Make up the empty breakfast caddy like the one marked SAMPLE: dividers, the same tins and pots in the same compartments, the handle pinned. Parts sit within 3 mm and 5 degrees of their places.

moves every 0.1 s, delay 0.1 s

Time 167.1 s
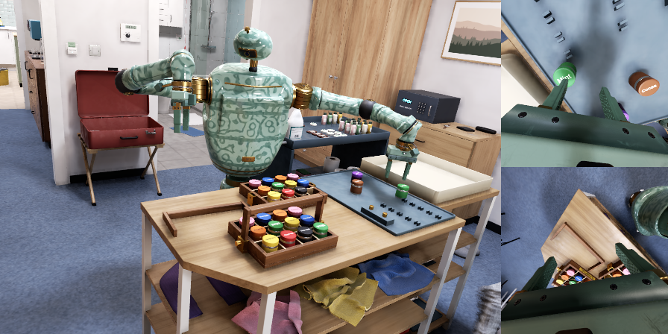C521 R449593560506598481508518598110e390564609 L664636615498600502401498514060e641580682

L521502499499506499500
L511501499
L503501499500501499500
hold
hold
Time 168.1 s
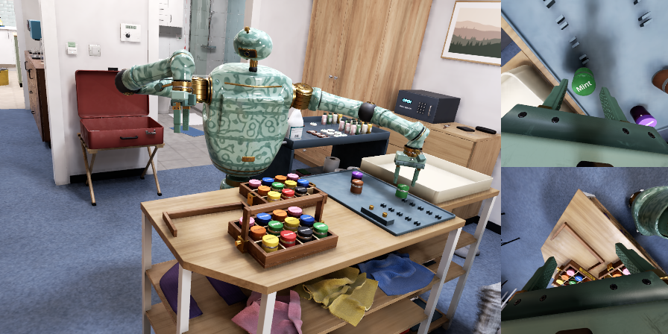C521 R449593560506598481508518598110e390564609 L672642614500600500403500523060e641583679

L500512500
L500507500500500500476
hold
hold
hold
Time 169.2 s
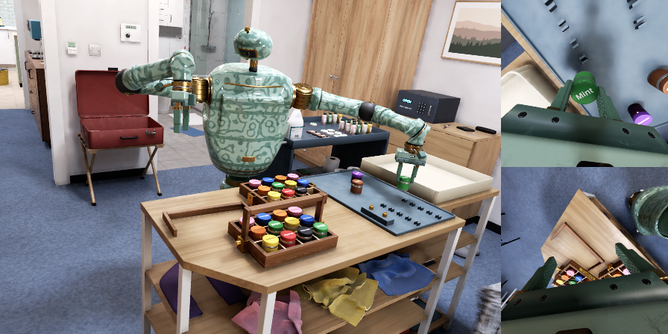C521 R449593560505598481508518598110e390564609 L671635613500600500403500523045e641582679

L456467490
L444480487500500500500
L438491486
L437496486
L437497485
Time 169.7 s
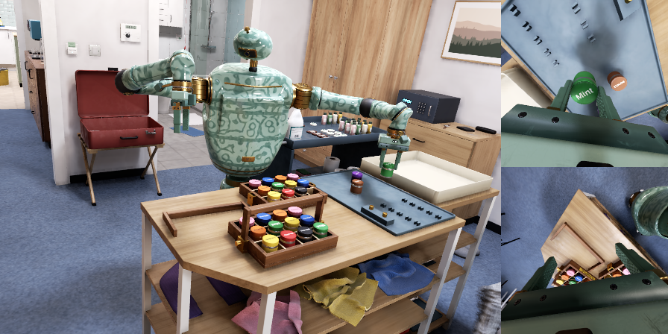C521 R449593560505598481508518598110e390564609 L645623607501600499403501523045e641578679

L437498486
L436500486500499501500
L436501486
L436502486
L437502486
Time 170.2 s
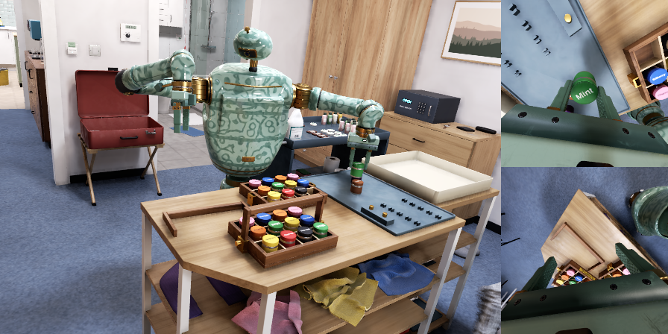C521 R449593560505598481508518598110e390564609 L612623597501600500402501522045e638578666

L438503486
L439506486
L441510487
L452518490
L466525493500499501500
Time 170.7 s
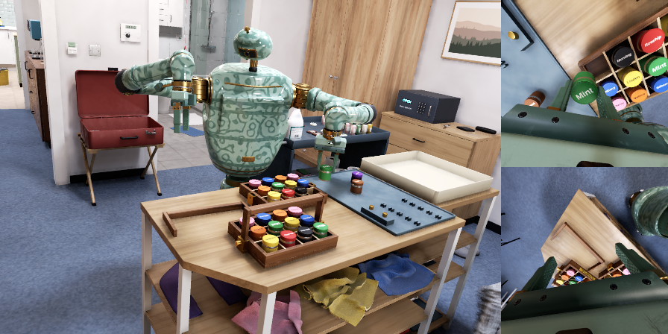C521 R449593560505598481508518598110e390564609 L580627589501600500402501522045e627578645

L483524496
L495519499
L500510501
L501503501
hold
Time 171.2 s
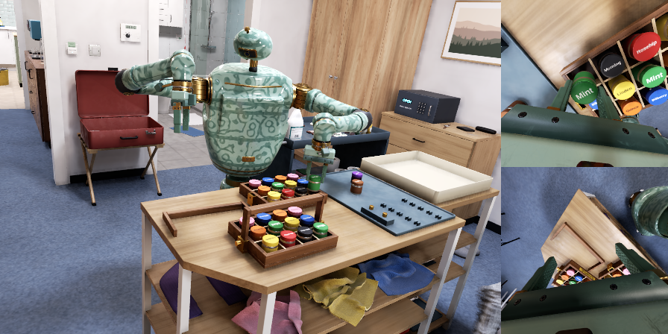C521 R449593560505598481508518598110e390564609 L574636587500600500402500521045e622584640

hold
hold
L500510500
R501500501500501500500 L500519500500501500500
R509506499500504497500 L500521500
R519512497499508494500 L500517499500501500500
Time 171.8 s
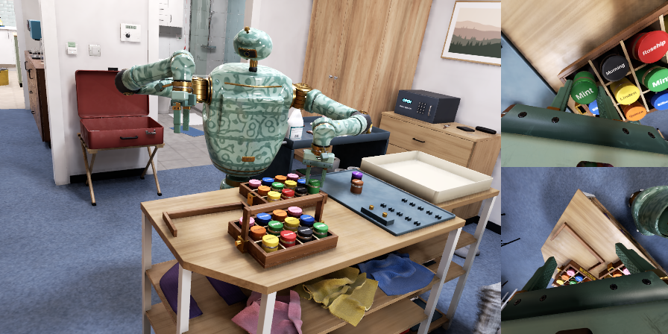C521 R450594560506598481509518598110e390564609 L574642587500600500402500522045e622587640

R530519496499513491500 L500511500
R539524494499517489500 L500506500500500500510
R546529492499520487500 L501502500500500500508
R550532491498521485460 L500499500
R551533491496522484460 L500489501
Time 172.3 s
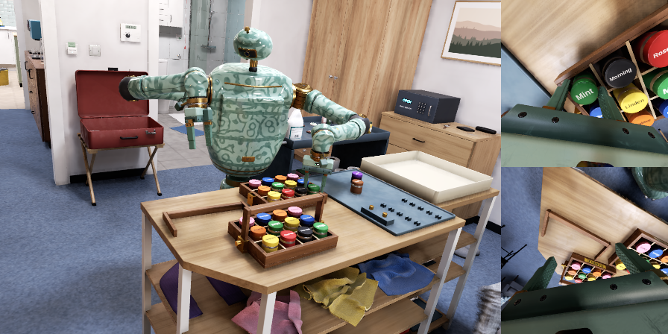C521 R470607557518596477541514590110e395569603 L574646586500600500403500523053e621590640

R551533490495522485460 L502479501
R550532490494522485460 L511470504
R551533489492523486466 L523466508
R549533489491522487500 L536467512
R546534490491520488500 L545470515
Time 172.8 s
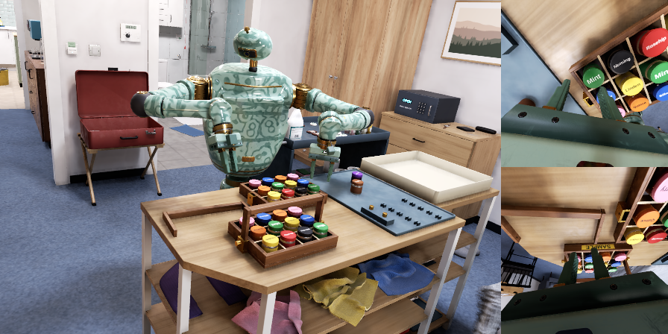C521 R497625552529586458576506564025e409580594 L580633589500600500403500523053e625583643

R536534492493516490500 L550471517
R524532495495512493500 L551473517
R512526497497506496500 L550473517
R504518499498502498500 L548474516500500499500
R500509500 L543477515
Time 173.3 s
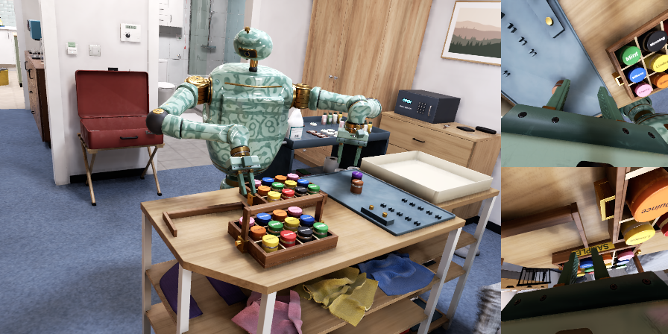C521 R511641549529578444589500546025e423594590 L606618598500600500403500523053e636575661

L536481512
L526486508
R500500500 L517491506
L508495503
hold
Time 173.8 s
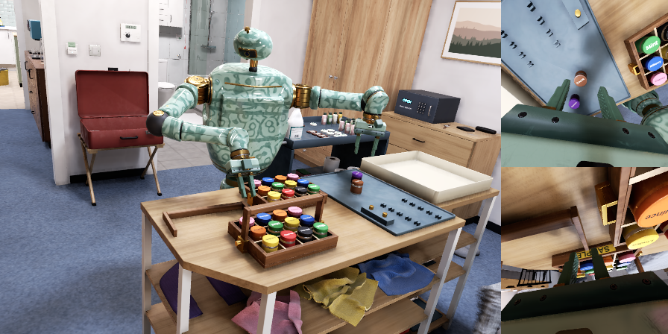C521 R511643550529577444589500546025e423596591 L621610604500600500403500523053e640571672

L500500500
hold
R500501501 L500500501
R499510503e501502500
R499521504
R499524503
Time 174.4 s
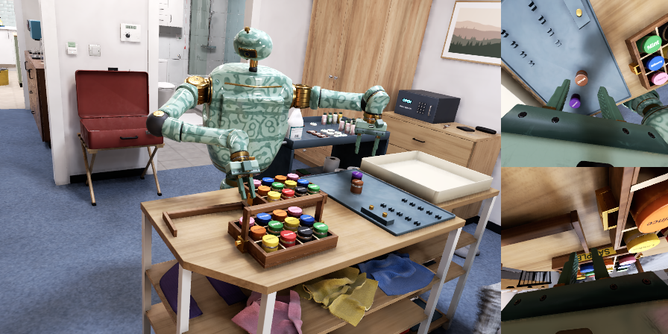C521 R511646550529577444589500546025e423596591 L621610604500600500403500523053e640571672

R499522502
R499515501
R500508501500500500474
R500503500
hold
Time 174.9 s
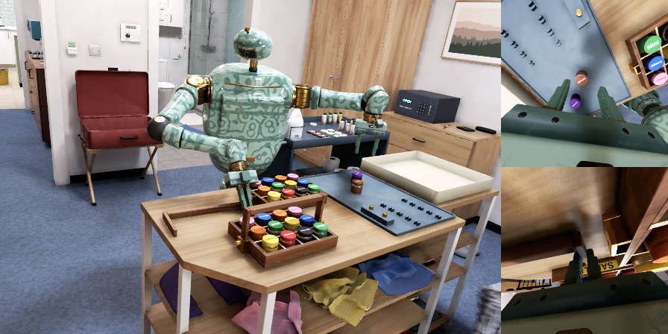C521 R511655551529577444589500546009e424601592 L621610604501600500403501523053e640571672

hold
R499499500
R499489501501500501500
R500477501502500501500
R500462501503500502500
R500450502504500502500e501468491
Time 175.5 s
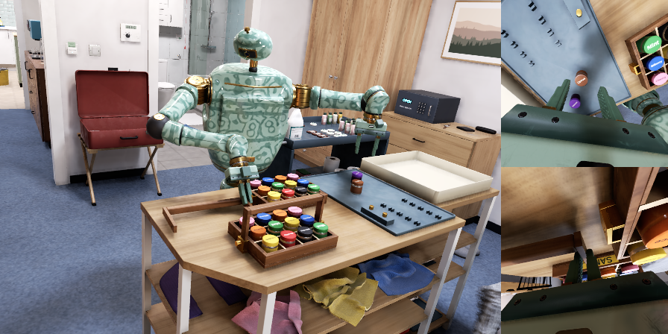C521 R511648551528579445589500546009e423599591 L621610604501600500403501523053e640571672

R500443503504497504500e501462491
R499441504505494506500e503460492
R498447506506487509500e503462494
R497456508506480512500
R496470510505475514500
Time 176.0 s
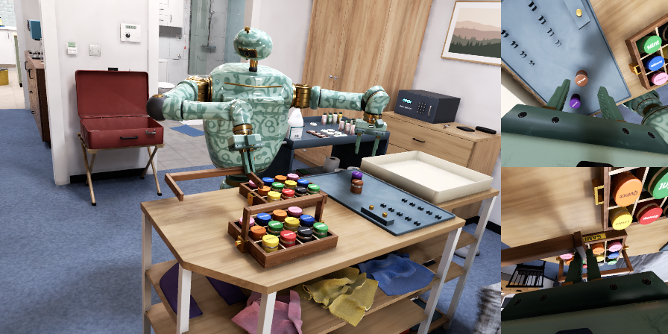C521 R510620553526586456582505558009e424580587 L621610604500600500403500523053e640571672

R496481512504472515500
R495491512504471515500
R494495510503470515500
R495497510502469515500
R496497510501470514500
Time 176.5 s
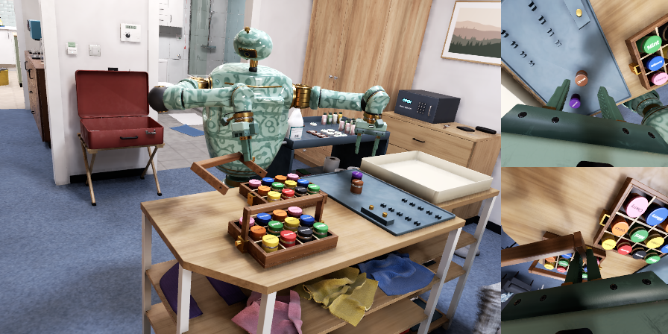C521 R507613558520595475537516592009e426572587 L621610604501600500403501523053e640571672

R497498509500470513500
R497498508499469511500
R498498508499469510500
R499499507498469509500
R501499506497468508500
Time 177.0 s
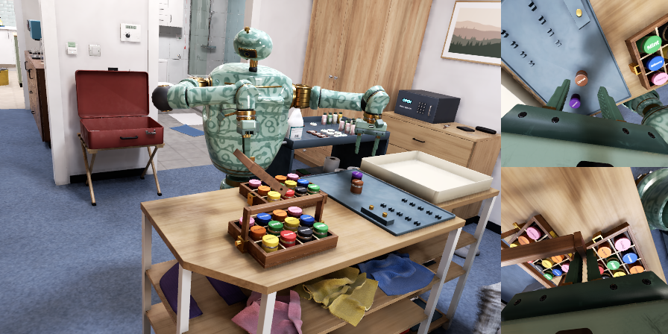C521 R506612563511598484476519595009e429571586 L621610604501600500403501523053e640571672

R502499506496468506500
R502499505495468506500
R503500505495468506500e505512499
R505500504494468506500
R505501503492469506500
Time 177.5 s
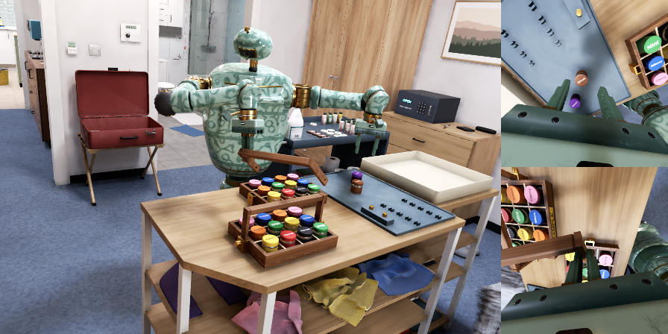C521 R507612566509598482423518561009e432575585 L621610604501600500403501523053e640571672

R506501502490469506500
R507500502489469506500
R508501502488470506500
R509501501487471505500
R509502500486471505500e504523502
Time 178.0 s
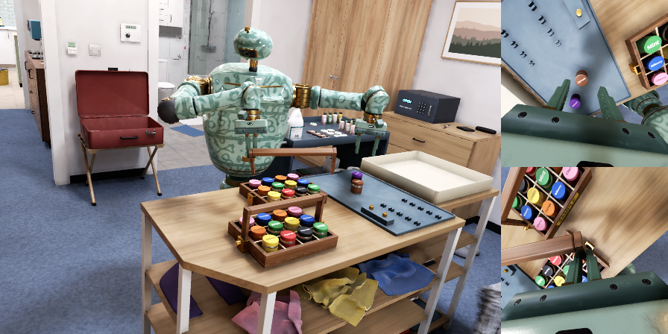C521 R511613567512594469401514504009e434581585 L621610604500600500403500523053e640571672

R510503500485471505500e504527503
R511507500484471505500
R511510500483473504500
R508513500484481501500
R505515499488489498500
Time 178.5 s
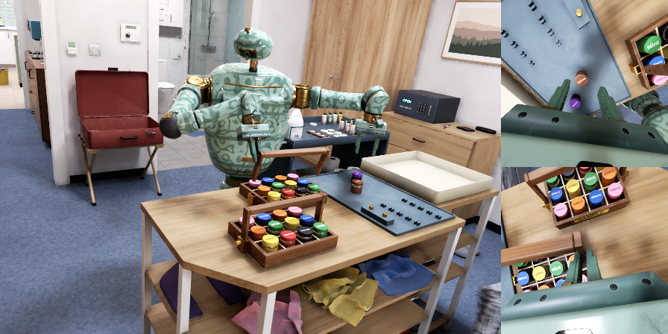C521 R517617567526584453412499452009e436596587 L621610604500600500403500523053e640571672

R502512499492495498500
R500506500
R500502501499500499500
hold
hold
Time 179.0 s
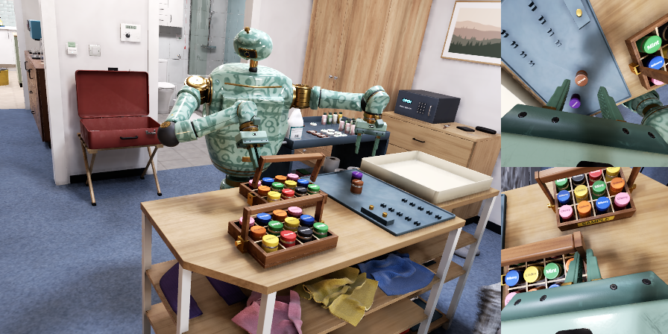C521 R518622566531579446416496446009e433605591 L621610604500600500403500523053e640571672

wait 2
R499506501502498499500
R499512502
R499512502501499498500
R500507502
R499503501
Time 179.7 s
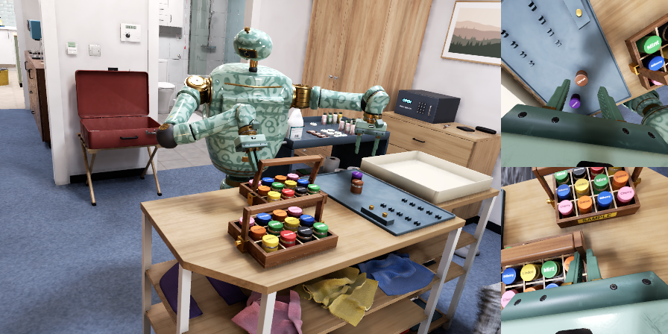C521 R517626567533579448417498445009e432608593 L621610604500600500403500523053e640571672

R499502500501500500500
R499503499501500499500
R499504499501500498500
R499505499501500497500
R500504500
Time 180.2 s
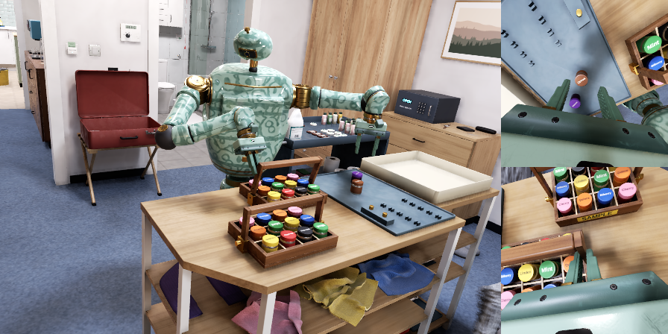C521 R517628566533579449417499444009e430609594 L621610604500600500403500523053e640571672

R500502499
R501500498
R501501499498501498500
R499503502495501496500e495511509
R497505505492500494500
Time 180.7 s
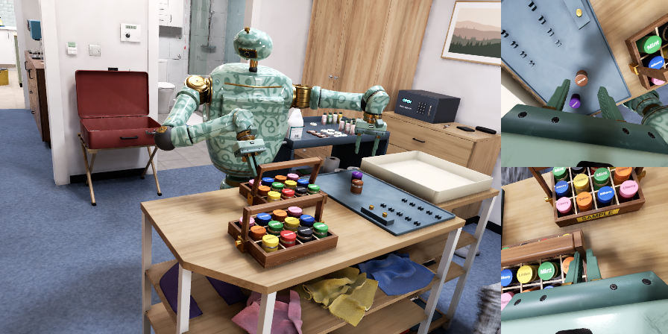C521 R517630566535579449417501445009e430611595 L621610604500600500403501523053e640571672

R495505507491499494500
R495506508492499495500
R496505508493499496500
R498503505496499497500
hold
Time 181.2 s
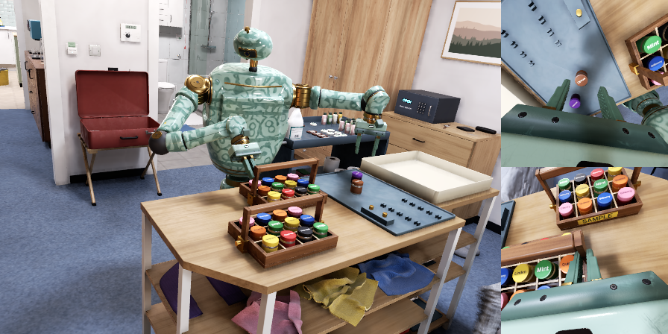C521 R515632568542566438417501444009e423618602 L621610604500600500403500523053e640571672

hold
hold
R499504503
R499509504499499499500
R499509504
